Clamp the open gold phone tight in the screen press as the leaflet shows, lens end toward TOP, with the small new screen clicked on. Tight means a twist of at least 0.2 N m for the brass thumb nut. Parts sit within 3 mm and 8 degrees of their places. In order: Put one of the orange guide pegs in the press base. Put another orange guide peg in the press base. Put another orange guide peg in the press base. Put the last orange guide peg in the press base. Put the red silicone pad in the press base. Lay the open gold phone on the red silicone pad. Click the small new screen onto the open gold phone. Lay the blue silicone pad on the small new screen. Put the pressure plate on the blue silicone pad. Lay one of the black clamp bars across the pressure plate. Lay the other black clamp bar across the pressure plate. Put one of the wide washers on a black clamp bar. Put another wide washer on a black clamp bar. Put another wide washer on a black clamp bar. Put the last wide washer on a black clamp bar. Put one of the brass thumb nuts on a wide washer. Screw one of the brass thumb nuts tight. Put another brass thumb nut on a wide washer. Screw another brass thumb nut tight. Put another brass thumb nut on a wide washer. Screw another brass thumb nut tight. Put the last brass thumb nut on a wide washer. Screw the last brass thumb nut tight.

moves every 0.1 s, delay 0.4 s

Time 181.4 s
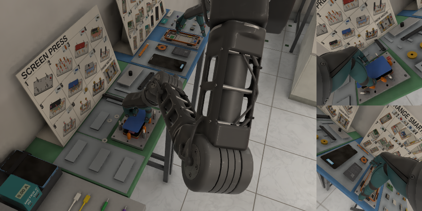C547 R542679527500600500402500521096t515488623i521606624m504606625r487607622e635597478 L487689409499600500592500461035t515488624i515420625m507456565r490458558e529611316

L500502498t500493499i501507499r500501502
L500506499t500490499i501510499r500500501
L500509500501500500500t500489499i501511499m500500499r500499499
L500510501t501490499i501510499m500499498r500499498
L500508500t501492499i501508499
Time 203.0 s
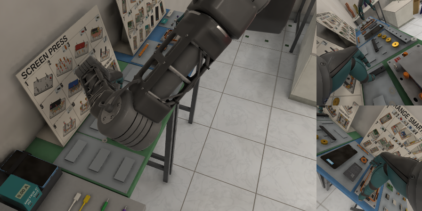C547 R542679527500600500402500521096t515488623i521606624m504606625r487607622e635597478 L466691437500600501466501406016t515475625i515431625m506457572r490460565e490611340

L499507500500501500500
L499514500
L500516500500501500500
L500513500
L500508499
hold
L500500500
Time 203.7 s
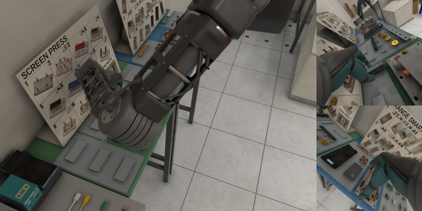C547 R542679527500600500402500521096t515488623i521606624m504606625r487607622e635597478 L466694437500600501466501406016t515475624i515431625m506457574r490460566e490612341

Lt500495500i500506500
Li501511500
hold
Lt499496500i500505500
Lt500496500
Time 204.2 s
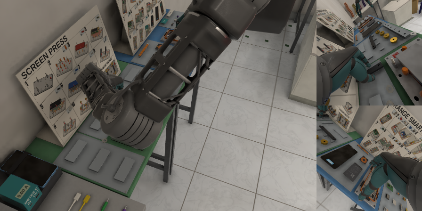C547 R542679527500600500402500521096t515488623i521606624m504606625r487607622e635597478 L466697437500600501465501406016t515475624i515431625m506457574r490460566e491613343

Lt500495498i500506498
Lt501489497i502513496m500500497r500500497
Lt501484494i503518493
Lm500500497r500500497
Lt502483495m500500497r500500497
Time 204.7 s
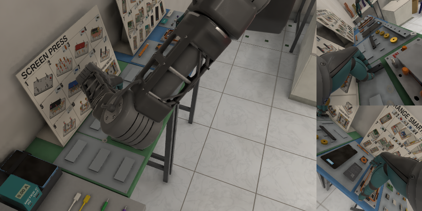C547 R542679527500600500402500521096t515488623i521606624m504606625r487607622e635597478 L466697437500600501465501406007t515470625i515439626m506457574r490460566e491613343

Li503516494m500500497
Lm500500497r500500497
hold
L500497500m500500497r500499497
L501479498
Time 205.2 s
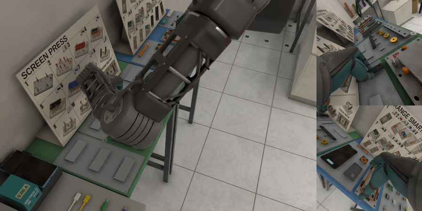C547 R542679527500600500402500521096t515488623i521606624m504606625r487607622e635597478 L466697437500600501465501406005t515469624i516442625m506456570r490460562e491613343

L502461494
L508462481500501501500m500500497r500499498
L516476467500501501500
L522489455501501501500
L524494450501501501500m500499498r500499499
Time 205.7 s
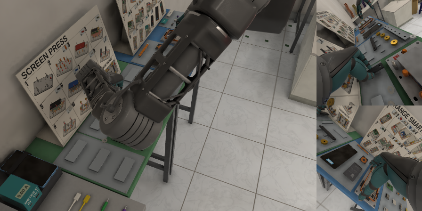C547 R542679527500600500402500521096t515488623i521606624m504606625r487607622e635597478 L466692437500600502465501406005t515469624i516442625m506456566r490459558e491612341

L525497448501502502500e524470458
L526497448501502502500e524467462
L524498451e523467467
L520500458500501501500
L512504475
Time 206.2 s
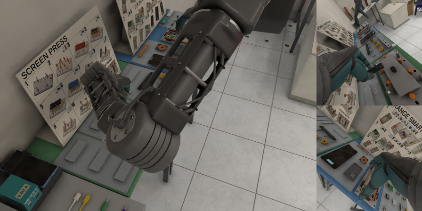C547 R542679527500600500402500521096t515488623i521606624m504606625r487607622e635597478 L476682418497600502464501407005t515469624i516442625m506456563r490458556e498601323

L505508491
L500507500
L499504500
hold
L500501500
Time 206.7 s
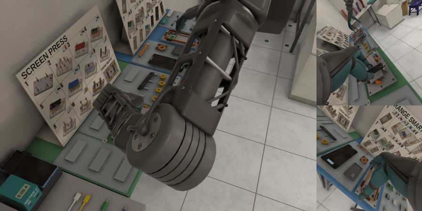C547 R542679527500600500402500521096t515488623i521606624m504606625r487607622e635597478 L485682398495600503462501408006t515469624i516442625m506455562r490457556e508587308

hold
hold
hold
L500500501500499500500
L500500501500498499500
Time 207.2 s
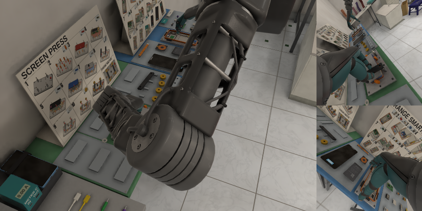C547 R542679527500600500402500521096t515488623i521606624m504606625r487607622e635597478 L485684398495600503462501408006t515469624i516442625m506455562r490457556e508588308

L500500501500498499500
L500500500500498499500
L500500500500497498500
L500501500
hold
L500501501500499500500
L500502500t503483495
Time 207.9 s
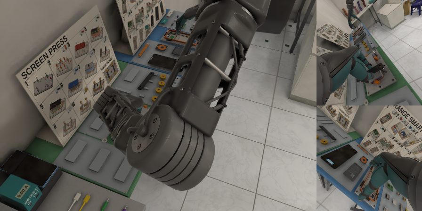C547 R542679527500600500402500521096t515488623i521606624m504606625r487607622e635597478 L485684399496600503464501407006t515469624i516442625m506455562r490457556e508588308

L500504500
hold
hold
L500500500
hold
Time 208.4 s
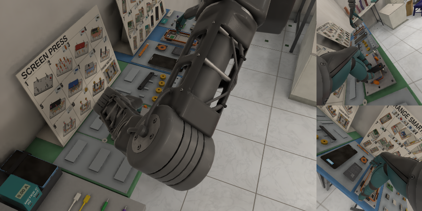C547 R542679527500600500402500521096t515488623i521606624m504606625r487607622e635597478 L485685399497600503467502406006t516469624i516442625m506455562r490457556e508589309

hold
L500497500
L500493500
L500493500
L500496500
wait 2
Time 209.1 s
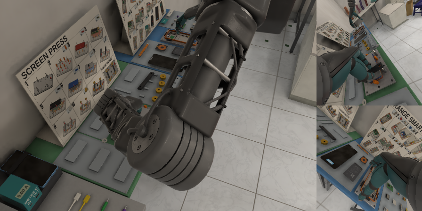C547 R542679527500600500402500521096t515488623i521606624m504606625r487607622e635597478 L485685399497600503467502406006t516469624i516442625m506455562r490457556e508589309

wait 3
L500501500500501501500
L499502499500502501500
L500502499500502501500
L500502499501502502500
hold
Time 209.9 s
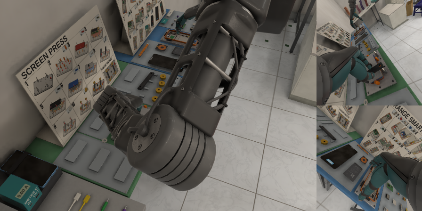C547 R542679527500600500402500521096t515488623i521606624m504606625r487607622e635597478 L485683399497600503467502406006t516469624i516441625m506455562r490457556e508588308

L500501500
L499502500
L499504500
L500504500
hold
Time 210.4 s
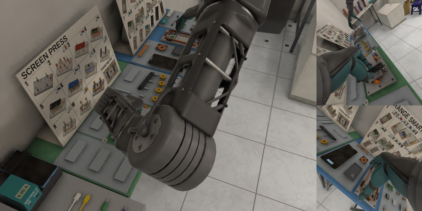C547 R542679527500600500402500521096t515488623i521606624m504606625r487607622e635597478 L485685398495600504464502407006t516469624i516441625m506455562r490457556e508588308

hold
hold
L500503500
L500507500
L500509500
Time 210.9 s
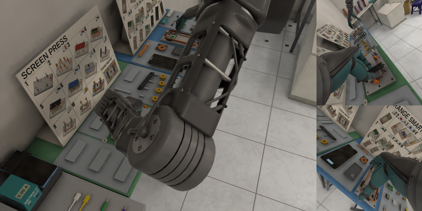C547 R542679527500600500402500521096t515488623i521606624m504606625r487607622e635597478 L485686398495600504464502407006t516469624i516441625m506455562r490457556e508589309

L500509500
L500506499
L500502499
L501500499
hold
L502500501
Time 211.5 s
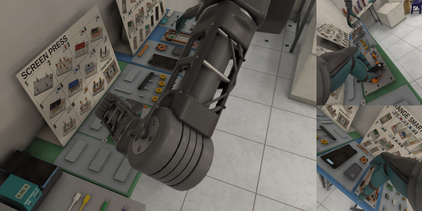C547 R542679527500600500402500521096t515488623i521606624m504606625r487607622e635597478 L485689398495600504464502407006t516469624i516441625m506455562r490457556e508591309

L501499502
L500499503
L498500502
L497500501
L498500500
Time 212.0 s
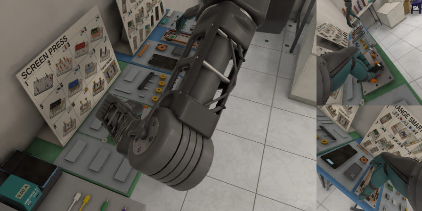C547 R542679527500600500402500521096t515488623i521606624m504606625r487607622e635597478 L485690398495600504464502407005t516469624i516441625m506455562r490457556e508591310

L499500498
L500500498
hold
L501501501
hold
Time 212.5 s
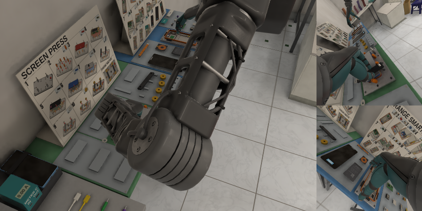C547 R542679527500600500402500521096t515488623i521606624m504606625r487607622e635597478 L485690399495600504464502407006t517469624i517442625m506455562r490457556e508591310

hold
Lt500483494
hold
Lt500487496i501512496
Lt501496499i501504499
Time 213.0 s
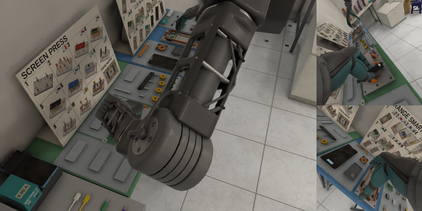C547 R542679527500600500402500521096t515488623i521606624m504606625r487607622e635597478 L485690398495600504464502407006t517469624i517442625m506455562r490457556e508591310

Lt501501500i500499500
L500500500t501504500i500497500
Lt501505500i500496500
hold
Lt499501500i499496500m500500502r500501503
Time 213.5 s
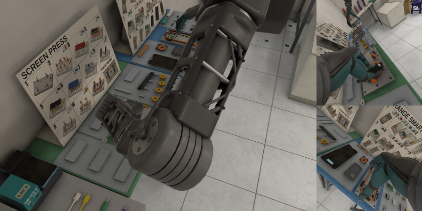C547 R542679527500600500402500521096t515488623i521606624m504606625r487607622e635597478 L485690398495600504464502407006t516469624i516441625m506455562r490457556e508591310

Lm500502507r500501505
L500498500t498499500m500501509r500501505
L500484502t499499500r500501506
L500471506499498500500t499500500i500499500r500501505
L502476519499489499500m500500502r500501505
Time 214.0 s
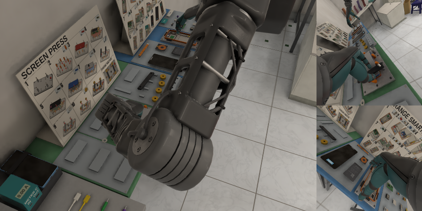C547 R542679527500600500402500521096t515488623i521606624m504606625r487607622e635597478 L485690398495600504464502407013t517474624i516436626m506455562r490457556e508591310

L504491534499478498500m500500502
L506503545500473498500m500500502
L506506546500472498500m500500502
L506508547499471498500e515547523
L506510551499468498500
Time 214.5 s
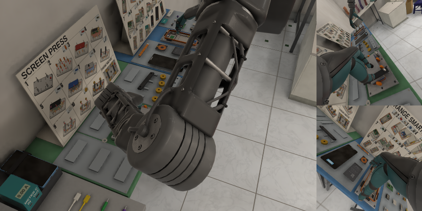C547 R542679527500600500402500521096t515488623i521606624m504606625r487607622e635597478 L485682401495600502470501405013t515473624i515433626m507456571r490459565e508588308

L506511554499466499500
L505510554499466499500
L504510552499466499500
L504510553499466499500
L506511553499466499500
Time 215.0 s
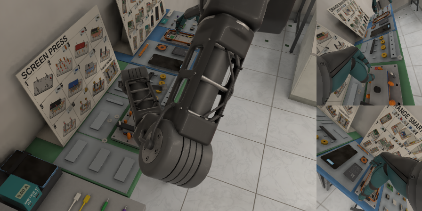C547 R542679527500600500402500521096t515488623i521606624m504606625r487607622e635597478 L488685425498600499519499402013t515473624i515433626m507457574r490460566e513609319

L506512553498467498500e537529575
L505509542498474499500e526517562
L503505527499484500500e515508539
L502503511499492500500
L501502503
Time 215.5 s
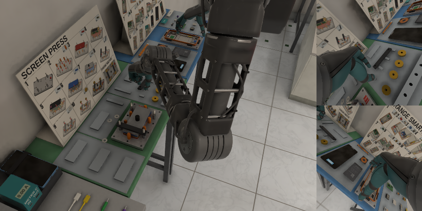C547 R542679527500600500402500521096t515488623i521606624m504606625r487607622e635597478 L490690453502600498571497430013t515473624i515433626m507457574r490460566e533635349

hold
hold
hold
hold
L501507500
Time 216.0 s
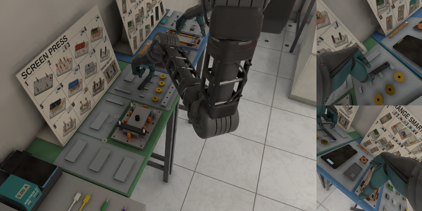C547 R542679527500600500402500521096t515488623i521606624m504606625r487607622e635597478 L492693465504600497588495452013t515473624i515433626m507457574r490460566e540640368

L501514499
L501516499
L500513500
hold
hold
L501502500
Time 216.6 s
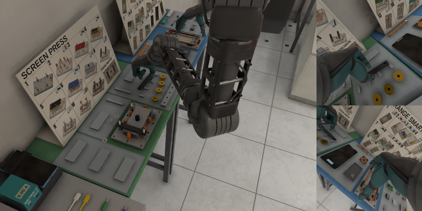C547 R542679527500600500402500521096t515488623i521606624m504606625r487607622e635597478 L492696465504600497587495452013t515473624i515433626m507457574r490460566e540640368

hold
Lt500495500i500504500
Li500504500
Li500504500
Lt500496500i501505500
Lt500499500i500502500
Lt500495498i501506498m500500499r500500499
